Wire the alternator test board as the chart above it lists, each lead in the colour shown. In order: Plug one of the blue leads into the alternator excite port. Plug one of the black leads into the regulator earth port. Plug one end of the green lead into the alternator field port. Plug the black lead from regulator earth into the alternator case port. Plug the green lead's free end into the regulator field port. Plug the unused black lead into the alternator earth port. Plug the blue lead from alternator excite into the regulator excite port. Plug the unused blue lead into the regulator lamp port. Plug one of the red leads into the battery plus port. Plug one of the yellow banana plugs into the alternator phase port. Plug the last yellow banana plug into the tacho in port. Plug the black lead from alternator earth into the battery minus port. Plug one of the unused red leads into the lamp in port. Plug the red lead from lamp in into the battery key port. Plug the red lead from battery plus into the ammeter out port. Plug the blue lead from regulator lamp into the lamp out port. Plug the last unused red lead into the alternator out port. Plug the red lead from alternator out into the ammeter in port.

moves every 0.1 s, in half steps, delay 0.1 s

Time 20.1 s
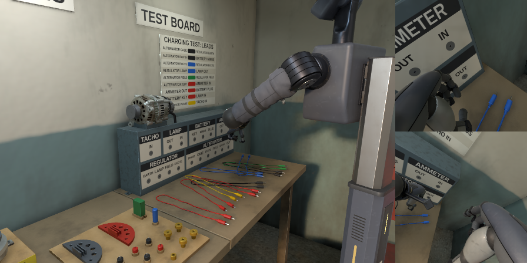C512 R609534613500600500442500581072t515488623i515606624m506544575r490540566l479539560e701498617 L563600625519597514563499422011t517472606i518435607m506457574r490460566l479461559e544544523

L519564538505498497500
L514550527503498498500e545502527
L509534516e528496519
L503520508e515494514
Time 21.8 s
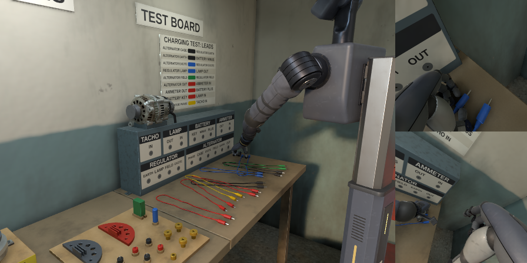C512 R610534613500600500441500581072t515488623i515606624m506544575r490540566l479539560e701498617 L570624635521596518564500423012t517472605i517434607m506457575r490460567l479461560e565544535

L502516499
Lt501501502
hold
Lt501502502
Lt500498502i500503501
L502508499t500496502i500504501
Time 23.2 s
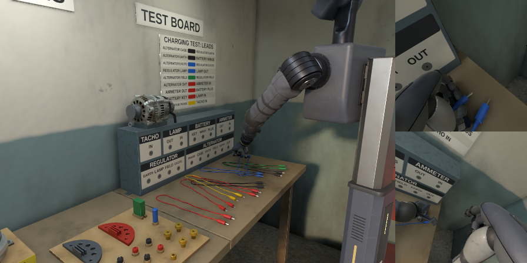C512 R610534613500600500442500581072t515488623i515606624m506544575r490540566l479539560e701498617 L570624635521596517564500423001t517466604i519443606m506457572r490460565l479461558e565545534

L500498500t503481491i504518490m500500497r500500497l501500497
L500492500t503486494i503514493m500500497r500500497
L498486501t502490496i502511494m500500497r500500497l501499498
L498480501m500500497r500500497l500500498
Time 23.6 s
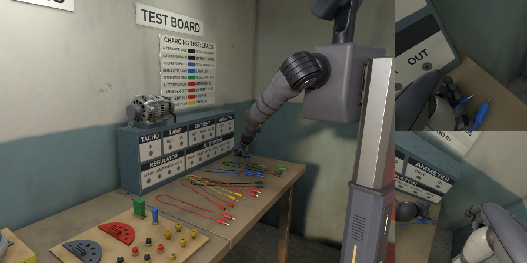C512 R610534613500600500441500581072t515488623i515606624m506544575r490540566l479539560e701498617 L570623635521596518564500423000t517464605i519443607m506457569r490460561l479461555e563544534

L500476500m500500497l500500498
L500472500m500500497r500499497l500500498
L499474498
L502484499m500499498l500499499
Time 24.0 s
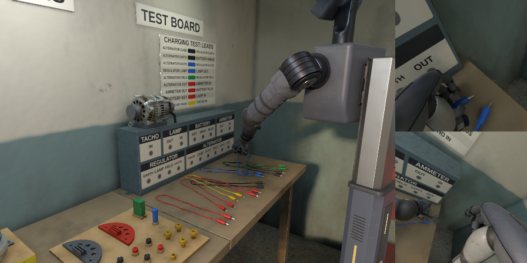C512 R609534613500600500441500581072t515488623i515606624m506544575r490540566l479539560e701498617 L570618635521596518564500423000t517465605i519443607m506457565r490460558l479460552e559544533

L500494500
Lm500499499r499499499l500499499
hold
hold
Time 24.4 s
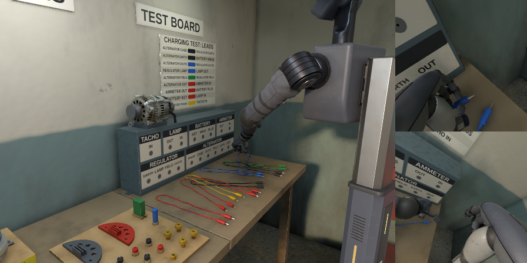C512 R609534613500600500441500581072t515488623i515606624m506544575r490540566l479539560e701498617 L570617635521596518564500423000t517465605i519443607m506455563r490459557l478459551e558544533

Lr500498499l500499500
L502498499
L502494496500494497500e490494500
L500486490498486494500e483490500
L500474478493474490500e472488495
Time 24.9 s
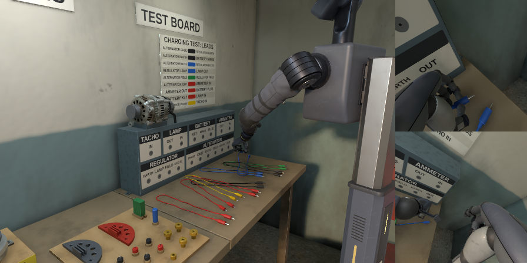C512 R609534613500600500441500581072t515488623i515606624m506544575r490540566l479539560e701498617 L570615634522596518568498427000t517465605i519443607m506455563r490457556l478458551e557543532

L501464463490462485500e466494487
L497458446491452480500t503488494i502512493e457504474
L489454432491448477500t504485492i503515491e454510462
L480460422493444476500t504483490i503517489e452514453
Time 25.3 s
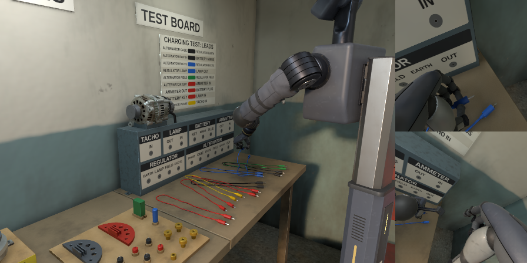C512 R610534614500600500441500581072t515488623i515606624m506544575r490540566l479539560e701498617 L570607623529594521587484453000t517465605i519443607m506455563r490457556l478458551e548543527

L473468419494444475500t504480488i504519487
L467478418496444473500t503478485i505521484
L461486420499444474500t503475483i505522482
L453492423503442473500
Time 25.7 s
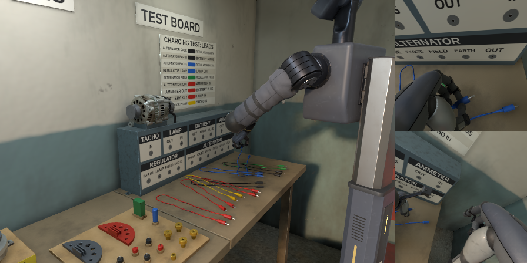C512 R609534613500600500441500581072t515488623i515606624m506544575r490540566l479539560e701498617 L563601607535588533594466492000t519464605i519444607m506455563r490457556l478458551e539548514

L446500426504442475500t503476484
L439508433507442475500
L432514445510442476500
L427522461512442479500t503480487i505520485m500499499l500500499
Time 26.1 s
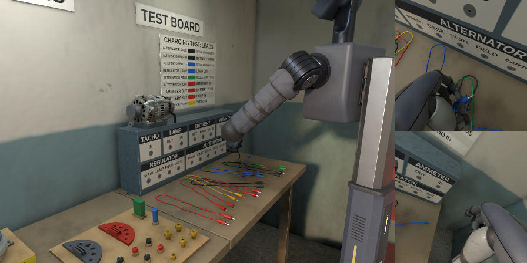C512 R609534613500600500441500581072t515488623i515606624m506544575r490540566l479539560e701498617 L550602593532579552581449528000t518464605i519443607m506455563r490457556l478458551e535554498

L422530476513444481500t502484490i504517488m500499498r500499498l500499498
L423534495515444483500t502488493i503513491m500499498
L426536510516444484500t501489494i503512492r500499499
L439532521516454489500t501486492i503514490m500500501r500500501l500500501
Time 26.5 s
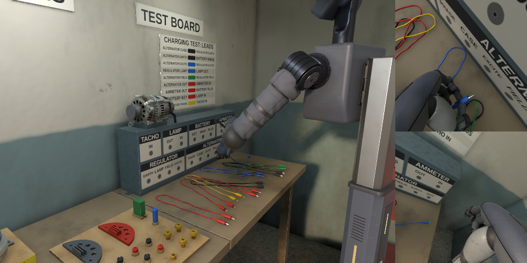C512 R609534613500600500441500581072t515488623i515606624m506544575r490540566l479539560e701498617 L533608592516569571556435551001t519465605i519444607m506454561r490456554l478457549e537558492

L453524523514464492500t502483490i504516489e530518515
L469516519507478495500t502480488i504518487l501501501e530518515
L484510511503490498500t502478486i505521484e522512514
L492504506i505520484
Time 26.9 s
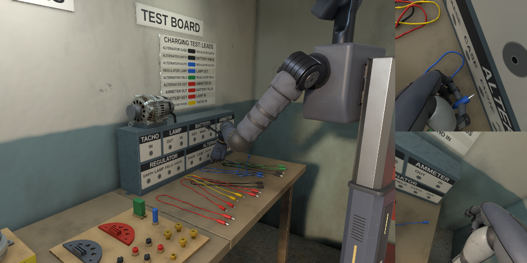C512 R609534613500600500441500581072t515488623i515606624m506544575r490540566l479539560e701498617 L525612596505564577544429556001t519464605i519444607m506454562r490457555l478458550e542561495

Lt501482490i504517488m500500499r499500499
Lt501487493i503513491m500500498r499499499l500499499
Lt500490495i502511493m500500499
hold
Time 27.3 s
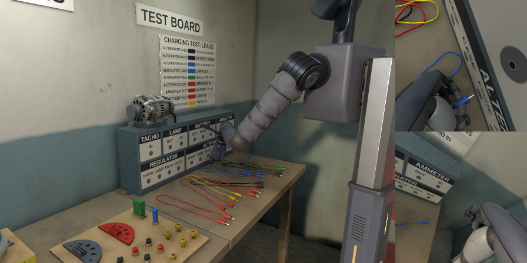C512 R609534613500600500441500581072t515488623i515606624m506544575r490540566l479539560e701498617 L525612597505563577544429555001t519465605i520444607m506454561r489456555l478457550e542561495

L498500501m500500501r500501501l500501501
L497500502500502500500
L496500505
L496500505500502500500
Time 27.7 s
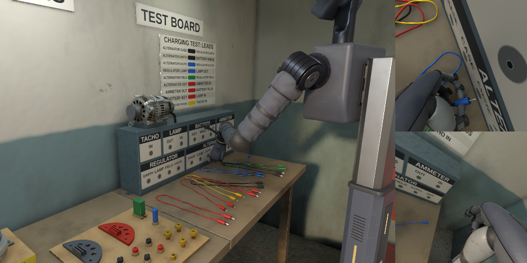C512 R609534613500600500441500581072t515488623i515606624m506544575r490540566l479539560e701498617 L525612597506563577544429555001t517465606i524444607m506454562r490457556l477458551e542561495

L495500503t503489494m500501501l501500500
L495498503
L492498503
L491496501501498502500
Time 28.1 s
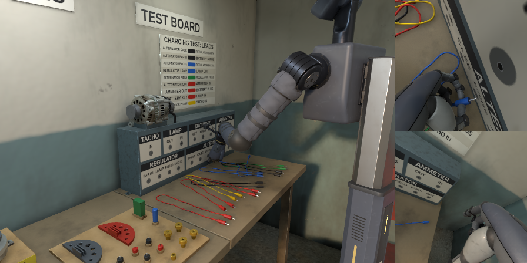C512 R609534613500600500441500581072t515488623i515606624m506544575r490540566l479539560e701498617 L524612598506563577544429555000t517465606i524444607m506455563r490457556l478458551e542560496

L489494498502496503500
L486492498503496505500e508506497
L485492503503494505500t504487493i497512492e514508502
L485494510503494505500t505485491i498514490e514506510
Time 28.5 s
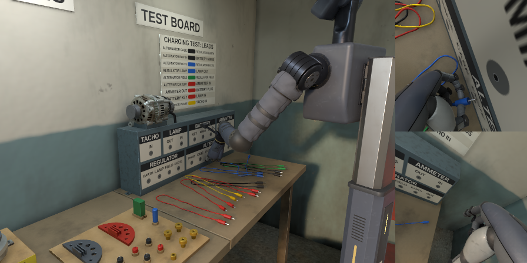C512 R610534613500600500441500581072t515488623i515606624m506544575r490540566l479539560e701498617 L521611598502562579545429555000t516465605i523444607m506455563r490457556l478458551e543561496

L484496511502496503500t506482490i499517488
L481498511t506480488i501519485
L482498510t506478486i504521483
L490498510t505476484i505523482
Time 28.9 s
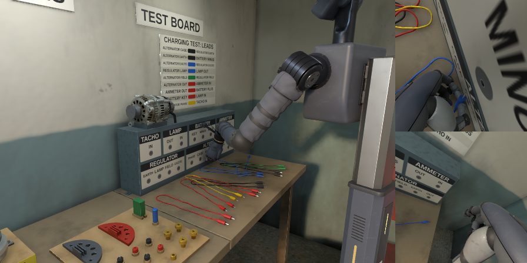C512 R609534613500600500441500581072t515488623i515606624m506544575r490540566l479539560e701498617 L518610600499561579545429555000t520460603i520449604m506455562r490457556l478458551e544561498

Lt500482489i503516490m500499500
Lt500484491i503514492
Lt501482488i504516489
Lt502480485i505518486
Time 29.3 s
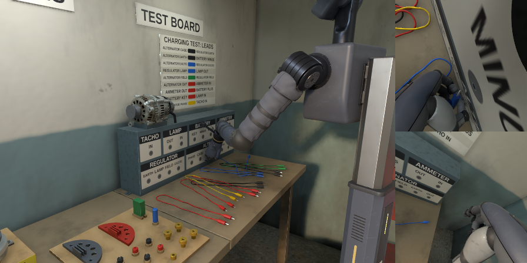C512 R610534613500600500441500581072t515488623i515606624m506544575r490540566l479539560e701498617 L518610600500561579545429555000t520459604i520449605m506454562r490457556l478458551e544561498

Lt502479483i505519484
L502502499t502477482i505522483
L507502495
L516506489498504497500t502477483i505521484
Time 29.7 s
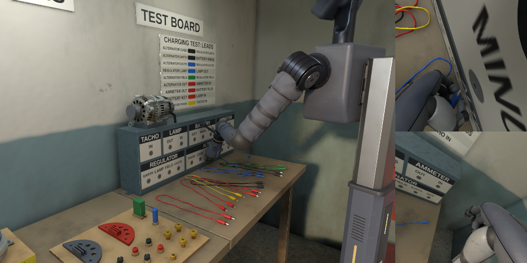C512 R609534613500600500441500581072t515488623i515606624m506544575r490540566l479539560e701498617 L518610600500561579545429555000t520459605i520450606m506454562r490457556l478458551e544561498

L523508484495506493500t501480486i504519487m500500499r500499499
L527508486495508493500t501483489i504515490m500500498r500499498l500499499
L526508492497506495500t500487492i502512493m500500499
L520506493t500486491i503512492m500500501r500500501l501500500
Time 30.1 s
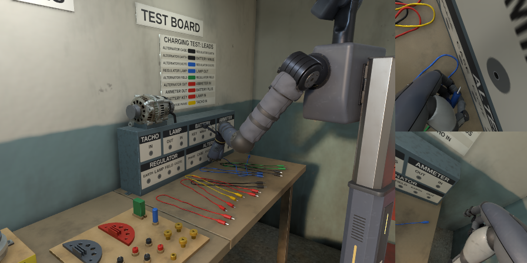C512 R609534613500600500441500581072t515488623i515606624m506544575r490540566l479539560e701498617 L524612597506563577544429555000t520459606i519450607m506454561r490456554l477457550e545563496

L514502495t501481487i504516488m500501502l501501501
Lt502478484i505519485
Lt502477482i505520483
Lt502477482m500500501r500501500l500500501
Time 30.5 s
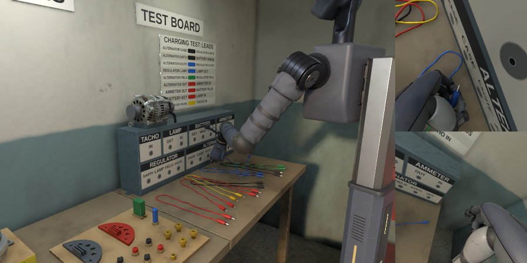C512 R609534613500600500441500581072t515488623i515606624m506544575r490540566l479539560e701498617 L526612597506563577544429555000t519459606i519450607m506455562r490456556l478458551e545563495

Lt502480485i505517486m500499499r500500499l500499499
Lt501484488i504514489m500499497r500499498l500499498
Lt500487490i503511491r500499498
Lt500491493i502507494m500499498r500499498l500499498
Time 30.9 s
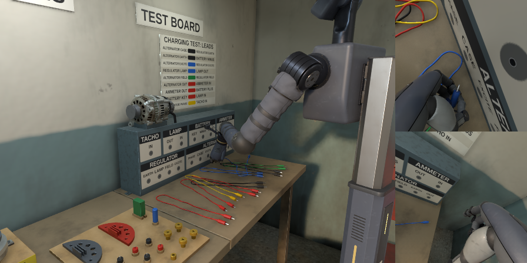C512 R609534613500600500441500581072t515488623i515606624m506544575r490540566l479539560e701498617 L525612597506563577544429555000t519459606i519450607m506454560r490456554l478457549e545563495

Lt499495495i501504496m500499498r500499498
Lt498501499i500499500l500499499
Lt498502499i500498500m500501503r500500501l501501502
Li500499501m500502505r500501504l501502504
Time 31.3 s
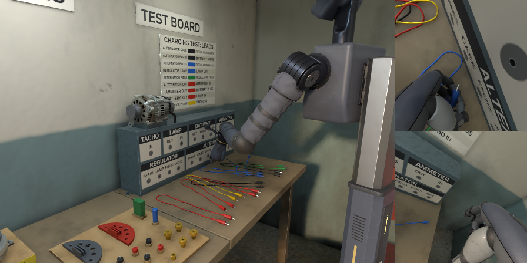C512 R609534613500600500441500581072t515488623i515606624m506544575r490540566l479539560e701498617 L525612597506563577544429555000t518460605i519448607m506454559r490456553l477457548e545563495

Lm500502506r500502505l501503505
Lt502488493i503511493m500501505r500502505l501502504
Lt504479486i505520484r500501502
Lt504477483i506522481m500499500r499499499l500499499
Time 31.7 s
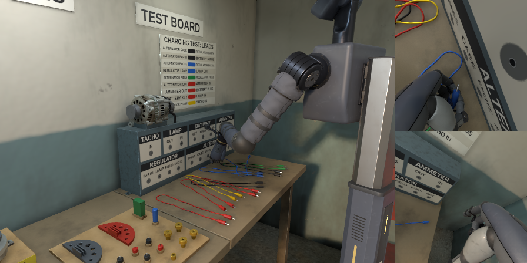C512 R609534613500600500441500581072t515488623i515606624m506544575r490540566l479539560e701498617 L525612597506563577544429555000t518459604i519449606m506456565r490458559l478460554e545563495

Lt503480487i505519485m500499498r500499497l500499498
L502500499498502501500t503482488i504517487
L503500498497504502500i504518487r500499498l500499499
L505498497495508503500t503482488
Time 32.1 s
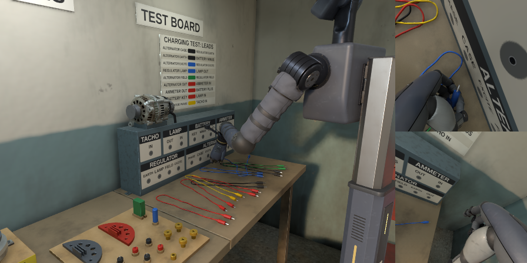C512 R609534613500600500441500581072t515488623i515606624m506544575r490540566l479539560e701498617 L526612596507564576546430555000t518459605i519449607m507455563r490457556l478458552e545563495

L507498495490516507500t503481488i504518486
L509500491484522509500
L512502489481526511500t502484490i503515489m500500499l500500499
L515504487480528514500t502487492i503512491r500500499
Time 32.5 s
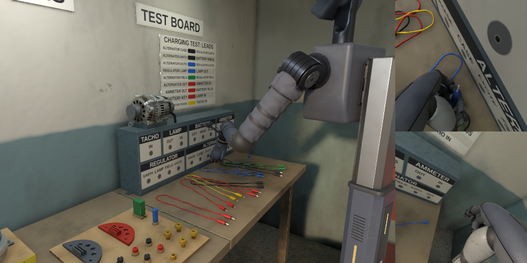C512 R609534613500600500441500581072t515488623i515606624m506544575r490540566l479539560e701498617 L528613594513572568558439554000t518458606i519449608m507455563r490457556l478458551e543562496

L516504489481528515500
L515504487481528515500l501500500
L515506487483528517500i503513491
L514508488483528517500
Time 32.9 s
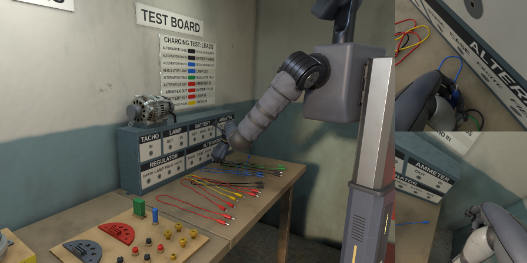C512 R609534613500600500441500581072t515488623i515606624m506544575r490540566l479539560e701498617 L531614591517582554575454547000t518458606i519449608m507455562r490457555l478458550e542560497

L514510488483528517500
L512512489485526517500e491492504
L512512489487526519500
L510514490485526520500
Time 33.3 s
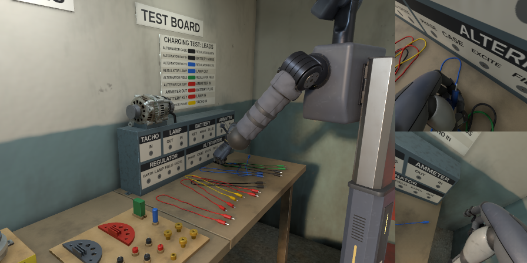C512 R609534613500600500441500581072t515488623i515606624m506544575r490540566l479539560e701498617 L534617588515590541589470535000t518458606i519449608m507455562r490457555l478458550e541559498

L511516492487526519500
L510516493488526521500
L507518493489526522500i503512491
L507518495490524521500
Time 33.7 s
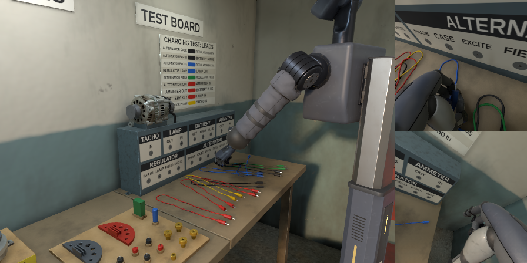C512 R609534613500600500441500581072t515488623i515606624m506544575r490540566l479539560e701498617 L536621586507595530597487519000t518458606i519449608m507455562r490457555l478458550e541559499

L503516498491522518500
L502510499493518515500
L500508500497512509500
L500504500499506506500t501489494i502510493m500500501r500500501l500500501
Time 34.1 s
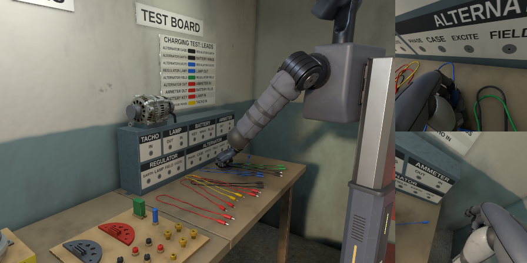C512 R609534613500600500441500581072t515488623i515606624m506544575r490540566l479539560e701498617 L536623586500597524600499506000t518458606i519449608m507455562r490457555l478458550e541559499

L499502498500502503500t500501498i500498497m500500504r500500503l501502503
Lt499514502i498483500m500501508r500502507l501502506
Lt499520502i497478500
Lt499520501i498480500m500501505l500501503
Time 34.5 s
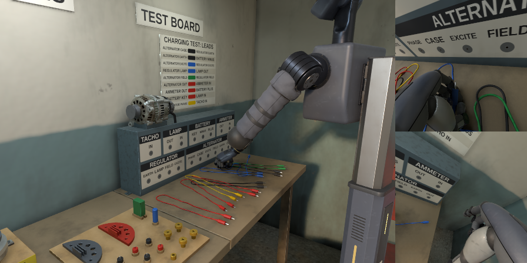C512 R609534613500600500441500581072t515488623i515606624m506544575r490540566l479539560e701498617 L536624586499597524600500505010t517470607i517434608m507456569r490459562l479460556e541559499

Lt499514500m500500506r500500502l500500502
Lt499509499i499497500r500500502l500500502
Lt501503499i500501500r500500502
Lr500500502l500500501
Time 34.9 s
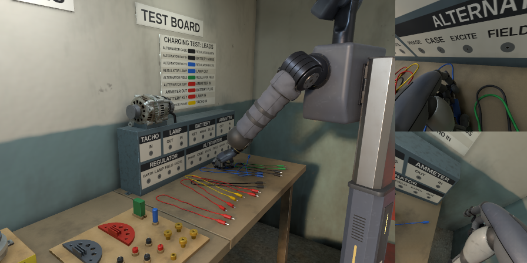C512 R609534613500600500441500581072t515488623i515606624m506544575r490540566l479539560e701498617 L536624586499597524600500505028t517483607i516425607m507456575r490459564l478460558e541559499

Lt501499499i500501500r500501501l500500501
Lt500498500r500501501
Lr500501501l501501501
Lt499499500
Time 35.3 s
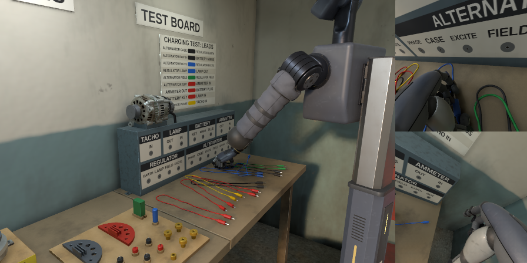C512 R609534613500600500441500581072t515488623i515606624m506544575r490540566l479539560e701498617 L536624586499597524600500505025t517481606i516426607m507456575r490460566l478460559e541559499

hold
hold
hold
L502498499
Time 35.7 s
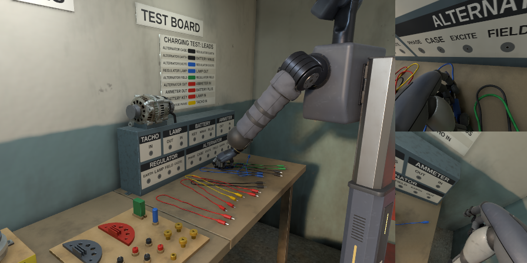C512 R609534613500600500441500581072t515488623i515606624m506544575r490540566l479539560e701498617 L536624586499597524600500505025t517481606i516426607m507456575r490460566l479461560e541559499

L502494499
L500488497
L499480496
L500474493e484490494
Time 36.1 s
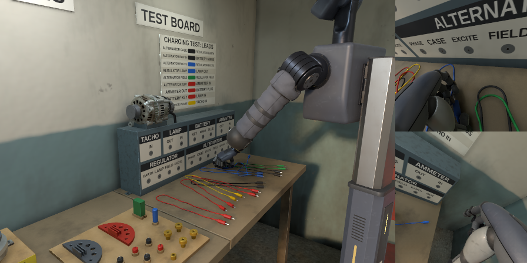C512 R609534613500600500441500581072t515488623i515606624m506544575r490540566l479539560e701498617 L536621585499597524600500505025t517481606i516426607m507456575r490460566l479461560e540559498

L501470492
L500470493
L500474493
L499480496
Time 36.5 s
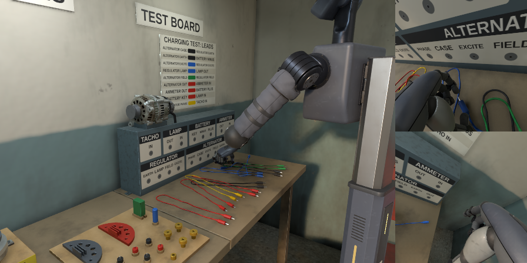C512 R609534613500600500441500581072t515488623i515606624m506544575r490540566l479539560e701498617 L536615583499597524600500505025t517481606i516426607m507456575r490460566l479461560e537557497

hold
L500498500
hold
hold
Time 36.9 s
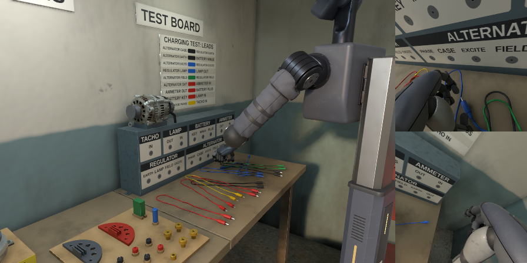C512 R609534613500600500441500581072t515488623i515606624m506544575r490540566l479539560e701498617 L536614583499597524600500505025t517481606i516426607m507456575r490460566l479461560e537557497

hold
hold
hold
hold
